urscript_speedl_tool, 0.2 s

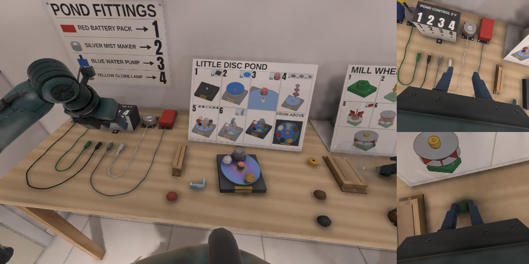R 600 448 328, 5 87 49, 100 0 -9, 26. L -245 314 393, 6 87 49, 99 0 -12, 45. Base. Camera 467, 0 66 75, 100 0 0

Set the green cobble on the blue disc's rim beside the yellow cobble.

speedl(in_tool([0.031, 0.000, -0.055, 0.00, 0.00, 0.00]), a=5) # right
rq_move(255) # right
speedl(in_tool([0.000, 0.000, 0.000, 0.00, 0.00, 0.00]), a=5) # left
rq_move(150) # left
set_base([0.000, 0.000, 0.00])
